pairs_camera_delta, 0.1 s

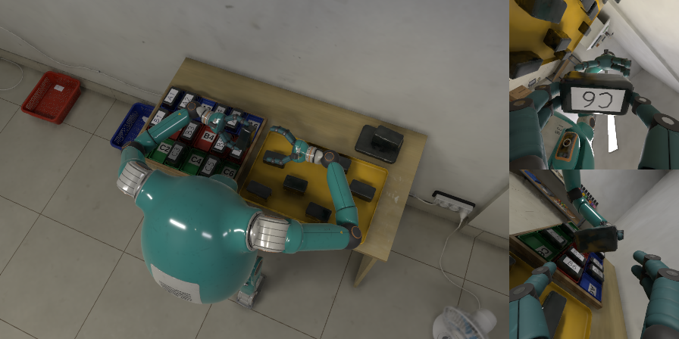R 70 -98 1756, -91 -26 33, 12 -91 -39, 112, tips 0 -65 145, 12 64 147, -12 64 146. L -51 -135 1780, 85 47 -24, 30 -80 -52, 93, tips 0 58 146, 12 -52 147, -12 -52 147. Base. Camera 1753, -6 -42 -90

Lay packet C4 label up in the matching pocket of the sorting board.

R: position x=+54 y=+24 z=+1 rotation rx=-1.5 ry=+9.3 rz=-9.1 grip=+1 thumb thumb_x=+0 thumb_y=+0 thumb_z=+0 index index_x=+0 index_y=+0 index_z=+0 middle middle_x=+0 middle_y=+1 middle_z=+0 | L: position x=-8 y=+13 z=+4 rotation rx=+12.8 ry=+4.5 rz=+8.8 grip=-15 thumb thumb_x=+0 thumb_y=-14 thumb_z=+1 index index_x=+0 index_y=+12 index_z=+0 middle middle_x=+0 middle_y=+13 middle_z=+0 | base forward=+0 left=+0 turn_left=+0.0
